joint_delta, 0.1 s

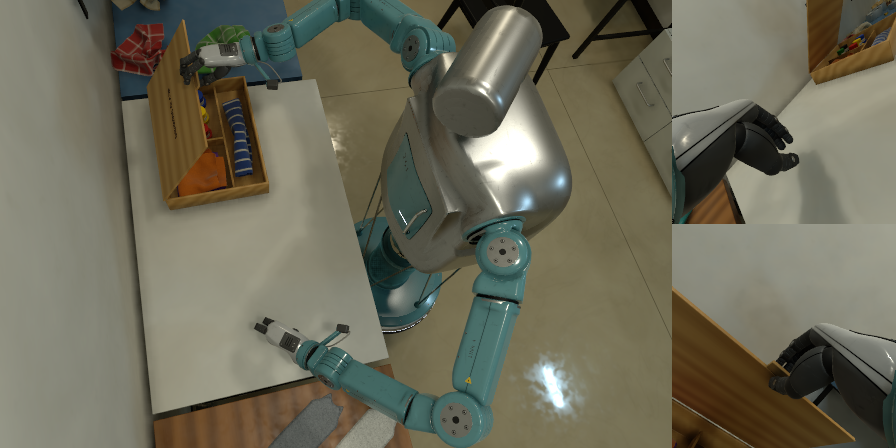R joints 29 69 -26 121 10 -42 63, 573 -352 313, 66 0 -75, 75 1 66, 16, tips 15 31 124, 21 62 125, 4 62 125. L joints 68 63 -100 100 57 -1 23, 493 221 83, 18 -33 -93, -77 53 -34, 17, tips 15 -31 124, 21 -62 125, 4 -62 125. Torso joints 321. Base. Camera 531 404 1275, -20 -33 -92, -96 23 12

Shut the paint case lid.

R390532548543404514597499t500500500i500500500m500500500 L499500501500500500500499t500500500i500499500m500500500 B500500500
